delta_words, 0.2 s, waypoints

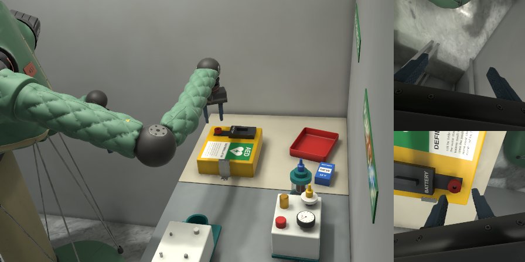R -33 834 1446, 0 100 0, -99 0 -13, 46. L -481 964 1549, 13 99 -7, 6 6 100, 110. Camera 1774, -6 52 85, 99 12 0

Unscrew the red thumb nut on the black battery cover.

R right 7 down 28 near 2 L right 0
